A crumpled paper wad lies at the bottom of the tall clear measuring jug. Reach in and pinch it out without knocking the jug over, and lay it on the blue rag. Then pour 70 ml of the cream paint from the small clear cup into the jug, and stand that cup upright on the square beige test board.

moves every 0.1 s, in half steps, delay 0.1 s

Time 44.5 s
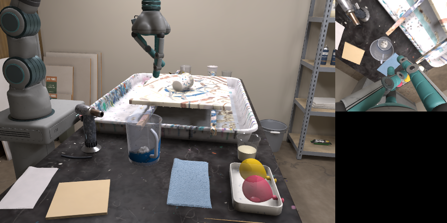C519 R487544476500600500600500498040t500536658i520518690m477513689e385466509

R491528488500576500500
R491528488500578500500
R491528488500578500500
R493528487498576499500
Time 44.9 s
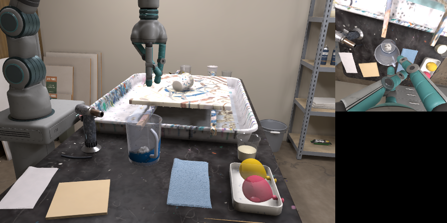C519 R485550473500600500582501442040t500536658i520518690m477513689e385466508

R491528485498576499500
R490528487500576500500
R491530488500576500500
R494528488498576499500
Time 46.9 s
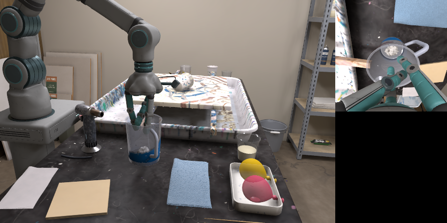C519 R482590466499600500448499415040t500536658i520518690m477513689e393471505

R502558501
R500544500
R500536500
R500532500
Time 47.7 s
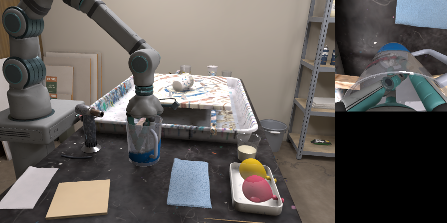C519 R483607466501600500448501414039t500537657i519516689m477512689e401476503

Rt500498502i503503501
R494516501499500504500t500499501
Rt500498502i504505501
Ri493496497m507496497
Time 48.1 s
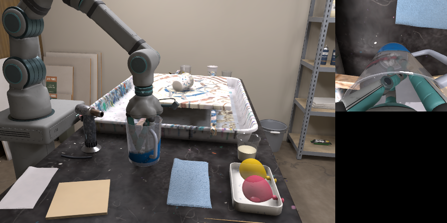C519 R483607466502600501448502414039t500537657i519516689m477512689e401476503

Rt500491506i452469460m550472461
Rt500475512i443462387m562466387
Rt500465508i487490347m517493345
Rt500464507i508506358m483525365
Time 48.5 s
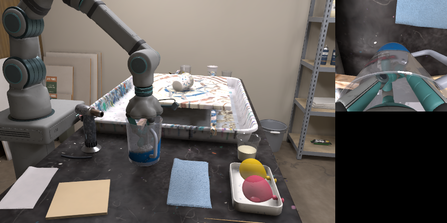C519 R482607466501600501448502414034t500535648i490487661m514474640e401476503

Rt500463518i510515366m484529386
Rt500458529i515519367m476534385
Rt500453536i525524367m469538386
Rt500455538i530527365m465538384
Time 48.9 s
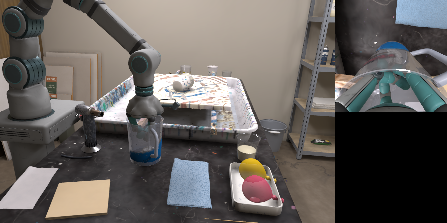C519 R483607466501600501448501414035t500534627i489486660m514473639e402476503

Rt500450542i531527365m462539386
Rt500445544i532527365m464538385
Rt500443545m464535385
Rt500472532i504510374m493523393
Rt500483530i494503389m515509415
Rt500493532i481494436m522502463
Rt500498531i488498492m506508521
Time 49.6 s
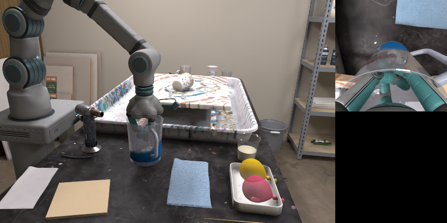C519 R483607466501600501448502414035t500536629i488488660m515474638e402476503

Rt500501522i531520529m466525549
Rt500497513i533526530m464533546
Rt500500503i527518519m472528526
Rt500498503i518515507m485518508
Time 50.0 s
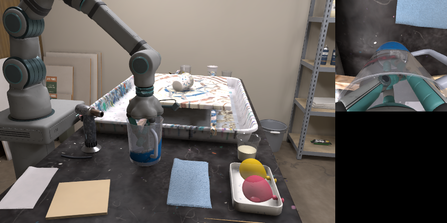C519 R482607466500600501448501414025t500537655i513508687m486500686e402476503

Ri514514504m490513504
Ri512515504m491515504
R494498501t500499501i507511501m491513503
R496460502t500498502i500504500m490513503
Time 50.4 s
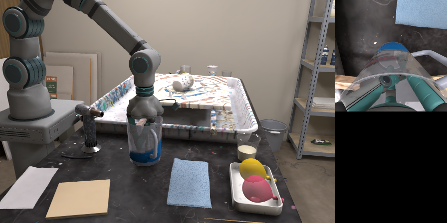C519 R482607466500600501448501414041t500536657i521520690m478514690e402476503

R503430502t500497503i506506501m488510502
R504448501t500500501i505502501m498499500
R500486500t500501499i502498500m504492499
Rm507491499
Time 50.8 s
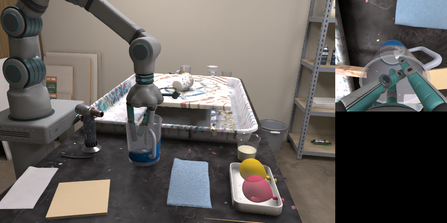C519 R482597466500600500448500414047t500535659i522521691m471518691e398473504

Rt500501500i499497499
R502502497497500498500i500499499m501499500
R503508487488498493500i499499499m497501500
R503518482482496491500i499499499
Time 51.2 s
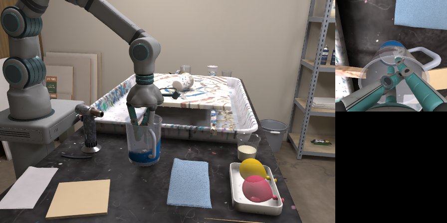C519 R483598465502600496449498414035t500536659i512513688m476513690e397473505

R503528490i508504502m499500500
R501532496m502499499
R500530497498500499500
R500524500
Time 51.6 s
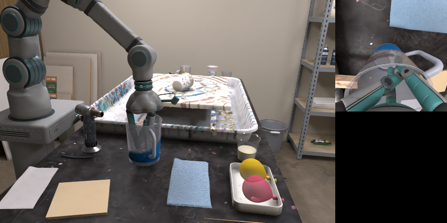C519 R483605463505599491450495414036t500536659i515514689m477513690e398474505

R499512502i506504501
R499504502502500501500i506504501
R498502503506500502500i507505501
R495502506508500503500i508505501
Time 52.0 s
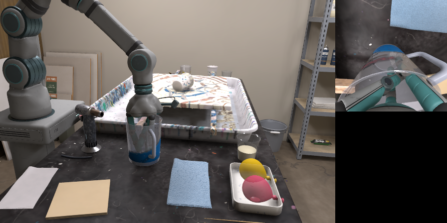C519 R483606464504600492450496414036t500536659i515515689m477512689e399475504

R495502509509500505500i509505501
R495502509511500506500i510505500
R494500508511500506500i504502499
R495500509509500505500i509505499
